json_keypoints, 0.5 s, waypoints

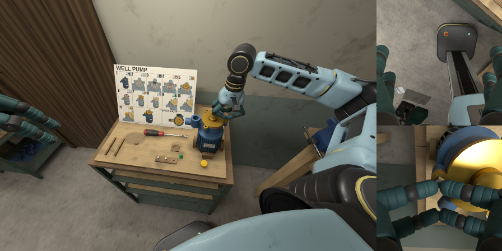R 411 -323 1009, 0 0 -100, 46 89 0, 0, tips 19 -8 109, 19 8 109, -19 6 108, -19 -7 108. L 362 195 1206, 0 0 -100, 0 -100 0, 112, tips 19 66 131, 19 -66 131, -19 -66 131, -19 66 131. Base. Head -24 49. Camera 124 -33 1391, 60 -27 -75, -41 -91 0
{"right": {"points": [411.1, -322.9, 1129.4, 406.2, -331.6, 1009.4, 415.6, -313.5, 1009.4], "thumb": [18.6, -8.4, 109.2], "index": [18.6, 8.2, 109.0], "middle": [-18.6, 6.0, 108.3], "ring": [-18.6, -6.9, 108.2]}, "left": {"points": [361.8, 195.4, 1325.5, 361.7, 129.5, 1205.6, 361.5, 261.2, 1205.5], "thumb": [18.6, 66.1, 131.0], "index": [18.6, -66.1, 131.0], "middle": [-18.6, -66.1, 131.0], "ring": [-18.6, 66.2, 131.0]}, "base": [0.0, 0.0, 0.000], "head": [-0.421, 0.850]}

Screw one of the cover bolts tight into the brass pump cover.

{"right": {"points": [403.5, -330.9, 1128.6, 394.6, -335.2, 1008.6, 412.0, -325.3, 1008.6], "thumb": [18.6, -3.4, 105.1], "index": [18.6, 1.2, 103.9], "middle": [-18.6, 0.7, 103.8], "ring": [-18.6, -1.4, 103.6]}, "left": {"points": [362.2, 195.8, 1325.4, 362.1, 129.8, 1205.5, 361.8, 261.5, 1205.3]}, "base": [0.1, 0.1, 0.000]}
